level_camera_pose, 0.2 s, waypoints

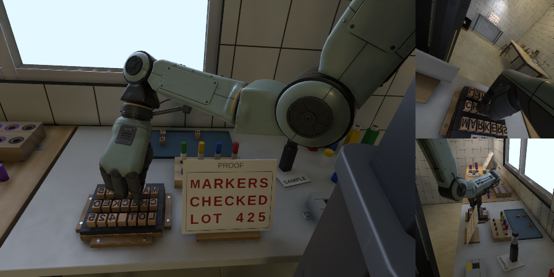R -122 405 390, 0 100 0, -21 0 -98, 0, tips 17 48 149, 23 60 150, 8 53 80, -14 49 72. Base. Camera 470, 4 54 84, 100 -8 0
R469601348500600500479500402000t500500500i500500500m500500500r500500500 B500500500

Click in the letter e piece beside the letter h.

R473602348500600500479500402000t503504499i499500500m500500503r500500502
